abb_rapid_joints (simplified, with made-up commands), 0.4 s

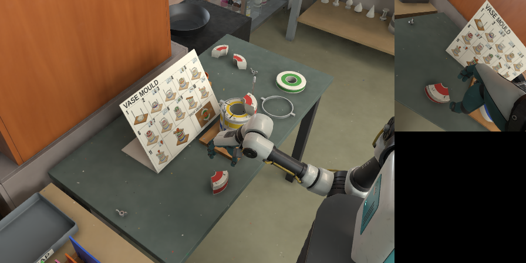R joints 6 11 108 4 -78 12, 469 -297 125, 1 0 -100, 99 -15 1, 63, tips 15 8 124, 24 86 125, 6 86 125, -10 41 65, -21 39 60. Torso joints 444. Base. Camera 232 524 1148, 26 -64 -72, -93 -38 0
MoveAbsJ [6.0,10.8,108.4,3.7,-77.5,11.6], v10, fine, tool0;
g_MoveTo 63.3;
Set_thumb [14.9,7.9,124.4];
Set_index [23.7,86.0,125.2];
Set_middle [6.0,86.4,125.1];
Set_ring [-9.7,40.6,65.4];
Set_little [-21.0,39.2,59.8];
Set_torso [444.1];
Set_base [0.0,0.0,0.0];

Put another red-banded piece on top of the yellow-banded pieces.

MoveAbsJ [4.5,3.4,104.6,-6.0,-73.2,14.4], v150, fine, tool0;
g_MoveTo 63.5;
Set_thumb [14.9,7.6,124.3];
Set_index [23.7,85.8,125.2];
Set_middle [6.0,86.5,125.1];
Set_ring [-9.7,40.6,65.6];
Set_little [-20.7,39.3,59.8];
Set_base [0.0,0.1,0.0];
